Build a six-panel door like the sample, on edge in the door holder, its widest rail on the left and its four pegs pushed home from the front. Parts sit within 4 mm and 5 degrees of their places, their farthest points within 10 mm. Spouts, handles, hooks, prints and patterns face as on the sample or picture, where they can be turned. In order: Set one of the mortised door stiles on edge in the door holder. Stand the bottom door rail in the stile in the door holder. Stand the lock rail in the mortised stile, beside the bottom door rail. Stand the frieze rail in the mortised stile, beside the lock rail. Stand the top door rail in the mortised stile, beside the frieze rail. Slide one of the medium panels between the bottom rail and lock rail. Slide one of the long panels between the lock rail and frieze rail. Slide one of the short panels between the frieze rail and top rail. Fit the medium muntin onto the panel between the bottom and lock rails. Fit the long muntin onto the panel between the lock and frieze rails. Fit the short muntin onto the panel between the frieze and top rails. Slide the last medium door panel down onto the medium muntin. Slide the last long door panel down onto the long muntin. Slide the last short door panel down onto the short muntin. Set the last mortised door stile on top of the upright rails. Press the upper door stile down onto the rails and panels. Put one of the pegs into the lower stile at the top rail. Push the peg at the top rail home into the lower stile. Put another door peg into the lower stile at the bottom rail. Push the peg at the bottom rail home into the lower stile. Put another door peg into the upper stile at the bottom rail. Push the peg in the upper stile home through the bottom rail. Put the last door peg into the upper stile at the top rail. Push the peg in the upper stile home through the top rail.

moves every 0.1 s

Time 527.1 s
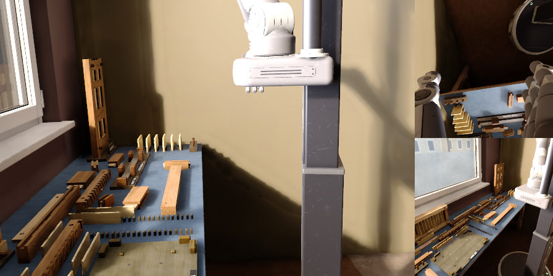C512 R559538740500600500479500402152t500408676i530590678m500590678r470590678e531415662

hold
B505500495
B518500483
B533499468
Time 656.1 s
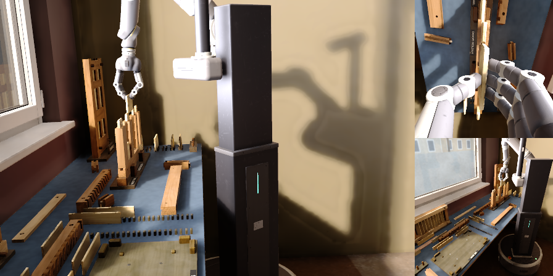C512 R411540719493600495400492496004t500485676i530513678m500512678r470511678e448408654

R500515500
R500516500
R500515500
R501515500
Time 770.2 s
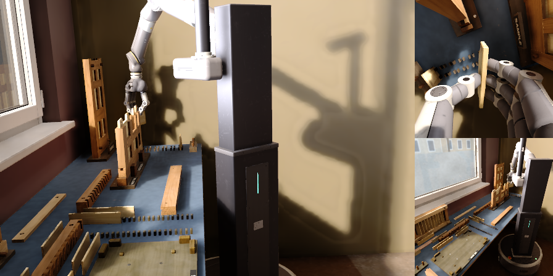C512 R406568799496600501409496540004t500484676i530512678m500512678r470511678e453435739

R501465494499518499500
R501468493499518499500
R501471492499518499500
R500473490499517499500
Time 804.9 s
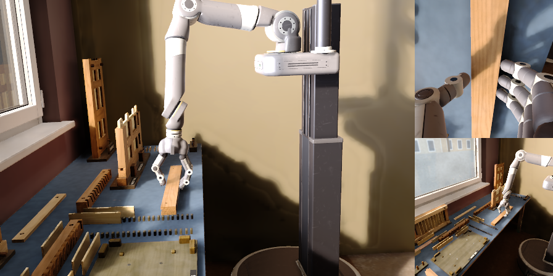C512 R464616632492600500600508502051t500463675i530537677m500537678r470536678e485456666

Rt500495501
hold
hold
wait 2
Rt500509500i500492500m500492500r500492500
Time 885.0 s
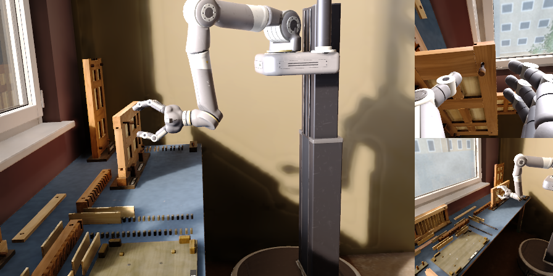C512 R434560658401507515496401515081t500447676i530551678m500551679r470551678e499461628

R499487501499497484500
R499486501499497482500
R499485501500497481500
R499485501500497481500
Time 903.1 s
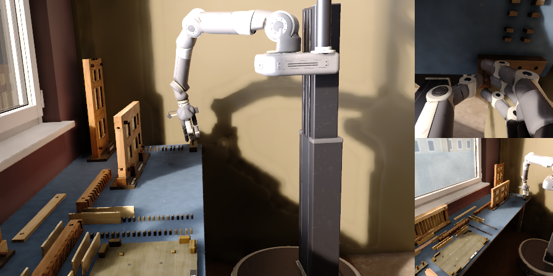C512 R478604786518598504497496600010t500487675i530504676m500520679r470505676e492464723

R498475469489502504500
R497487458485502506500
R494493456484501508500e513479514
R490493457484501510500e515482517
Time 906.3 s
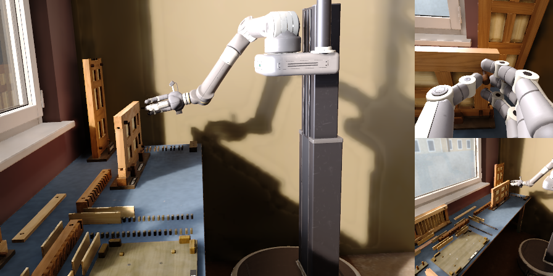C512 R428561762402519504504500600010t500486675i530504676m500520678r470505676e557471775

hold
hold
hold
R498501499500501500500
R497501499501503500500e499503500
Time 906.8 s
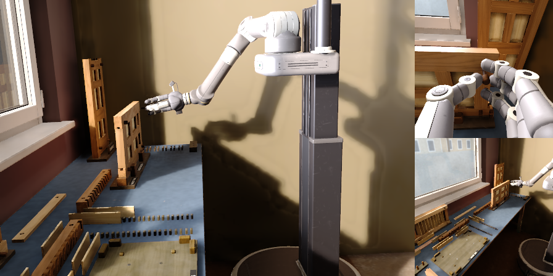C512 R428561762402519504505500600010t500486675i530504676m500520678r470505676e556471775

R497500498501503500500
R497500498501503500500
R496500498501503500500
R496499498501503500500
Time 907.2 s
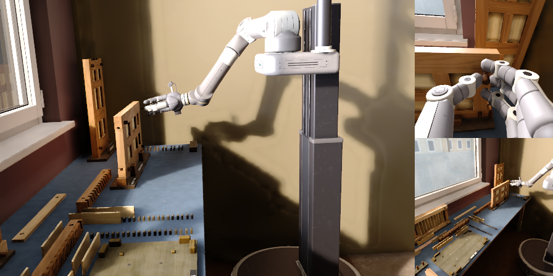C512 R427561761402519510509498600010t500486675i530504676m500520678r470505676e555472775

R496499499
R496500500
R495500500
R496500500
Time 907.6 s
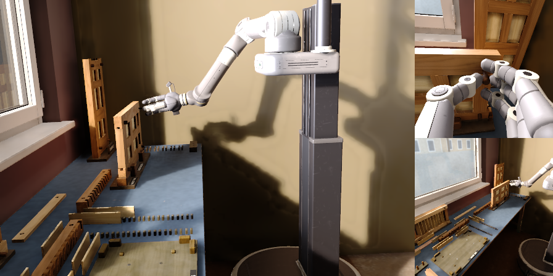C512 R425561761402519511511498599010t500486675i530504676m500519678r470505676e553473774

R497500500
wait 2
Rt500505498m500491497
Rt500502499m500497499
Rt500499500i500501500m500501500r500501500
Rt500498500i500503500m500502500r500503500
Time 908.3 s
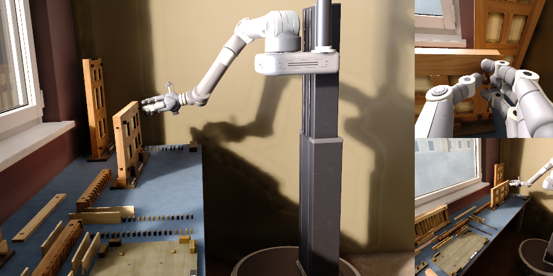C512 R424561761402519511511498599012t500485676i530504676m500521678r470505676e552473774

Rt500496500i500504500m500503500r500504500
Rt500495500i500505500m500504500r500505500
Rt500487500i500518502m500511500r500516502
Rt500480500i500518502m500518500r500519502
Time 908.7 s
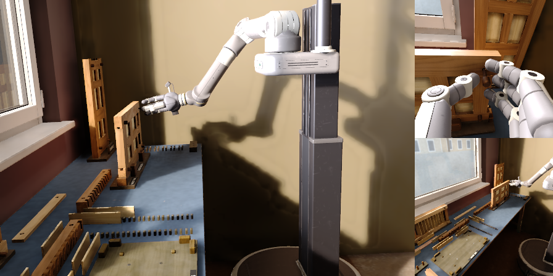C512 R424561761402519511511498599027t500478676i530515677m500528678r470515677e552473774

Rt500475500i500524502m500521500r500525502
Rt500473500i500525501m500524500r500528501
Rt500480500i500523501r500523501
Ri500519500m500509500r500517500
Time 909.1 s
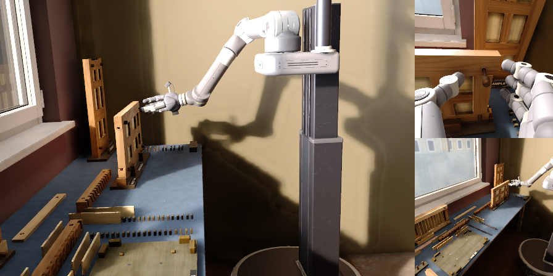C512 R424561761402519511511498599079t500451676i530543678m500553679r470545678e552473774

Rm500500499
hold
Rm500498500
hold
R501499500
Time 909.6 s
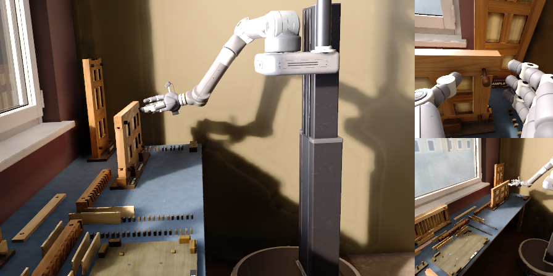C512 R424561761402519511511498599081t500447676i530551678m500551678r470551678e552473774

R508499500
R515500500e513499503
R517499500501498499500e514494503
R515497500502496497500e512488502
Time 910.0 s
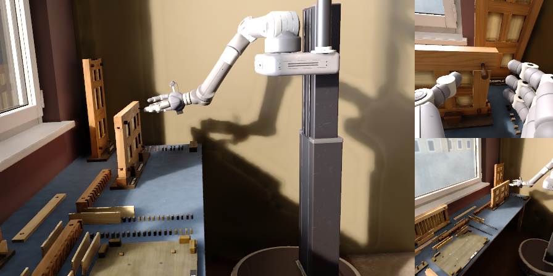C512 R430561761403520509509497600081t500447676i530551678m500551678r470551678e556471775

R509494500505493494500
R502492500507490492500
R499491501508489491500
R498490502509488490500
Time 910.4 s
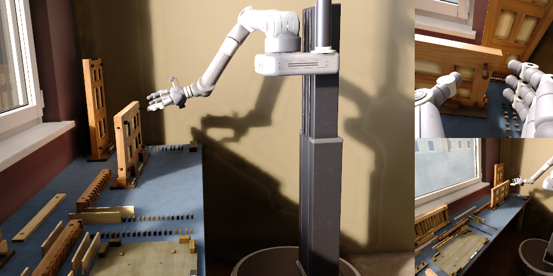C512 R432558761405531498493485599081t500447676i530551678m500551678r470551678e557459774

R498489502509487489500
R499489501509487489500e496470492
R499489501509488489500e497474492
R498489501509488489500e494474490
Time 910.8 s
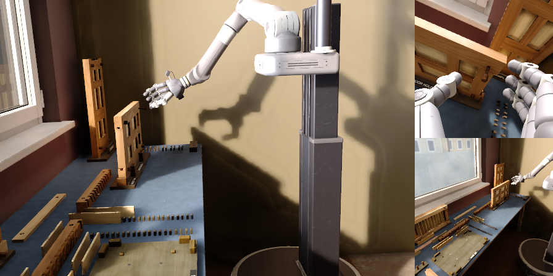C512 R431553762413547486471474592081t500447676i530551678m500551678r470551678e555446771

R497490501509488489500e486472486
R497491501509488489500e476468480
R496490501509488490500e466465473
R496491501508488490500e461467468
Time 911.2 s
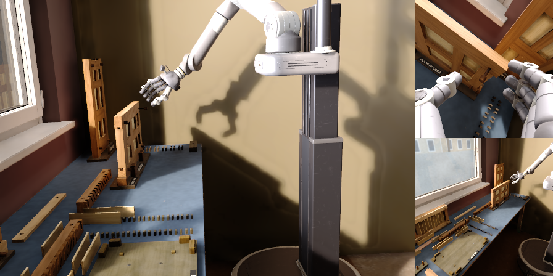C512 R430549762424562479450467580081t500447676i530551678m500551678r470551678e545432762

R495492500508488489500e461472465
R494492500509487489500
R492492500509487489500
R491493500509488489500
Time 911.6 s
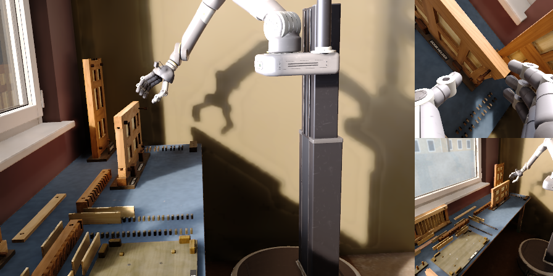C512 R428546763440576475431467564081t500447676i530551678m500551678r470551678e530423747

R491494499510488489500
R490494499510488489500
R490495499509488489500
R489496499509488489500
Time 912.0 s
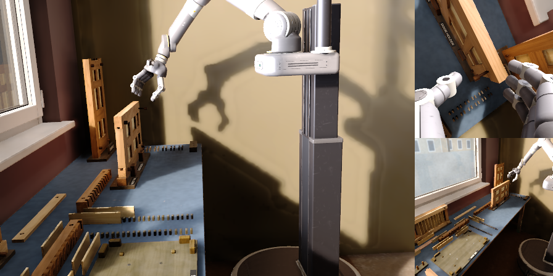C512 R424544762458588478415471545081t500447676i530551678m500551678r470551678e517421734

R489497499509488489500
R490497499509488489500
R490497499509488490500
R490499499509488490500
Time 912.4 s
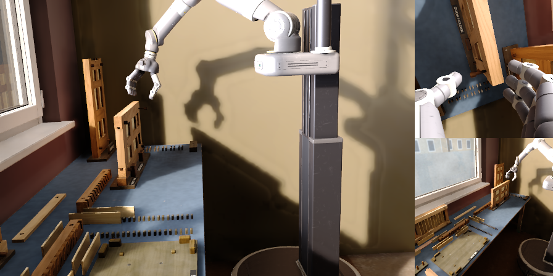C512 R419542762476596484405480524081t500447676i530551678m500551678r470551678e507426725

R490501499510488490500
R491503499510488490500
R492503498509489490500
R493502499507490491500
